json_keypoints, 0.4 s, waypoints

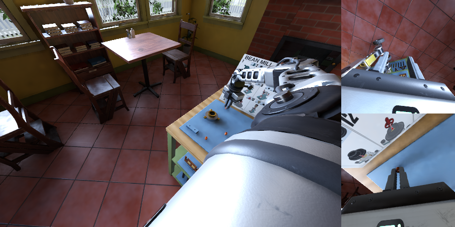R 281 -686 814, 0 0 -100, -94 35 0, 9. L 359 240 1003, 0 0 -100, 87 -50 -1, 52. Base. Head -42 47. Camera 99 -53 1342, 51 -46 -73, -67 -74 0
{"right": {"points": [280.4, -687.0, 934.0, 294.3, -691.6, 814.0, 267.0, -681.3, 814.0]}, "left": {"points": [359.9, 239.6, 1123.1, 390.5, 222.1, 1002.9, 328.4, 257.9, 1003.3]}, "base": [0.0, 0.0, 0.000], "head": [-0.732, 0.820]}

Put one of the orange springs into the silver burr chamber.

{"right": {"points": [281.1, -686.9, 945.0, 290.7, -690.0, 825.0, 272.0, -682.9, 825.0]}}
